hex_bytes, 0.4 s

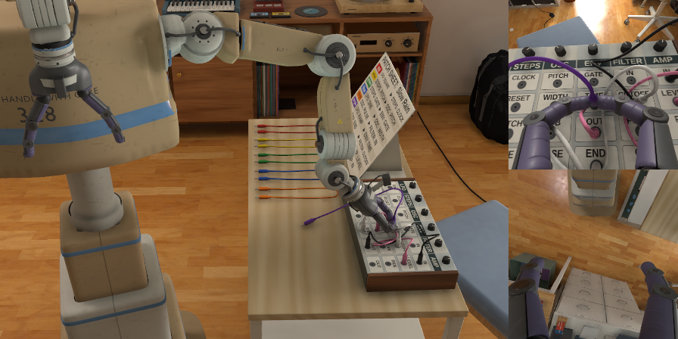R -309 493 807, 0 100 0, 96 0 28, 126, tips 0 -74 146, 0 74 147. L 337 920 1095, 72 70 4, 4 2 -100, 5, tips 0 11 130, 0 -10 131. Base. Camera 1732, -1 57 82, 100 2 0

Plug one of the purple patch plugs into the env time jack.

8047FC7FE8008008000008008008008008008007F080080E800800800FFF8007B57CC8008607AD800800800
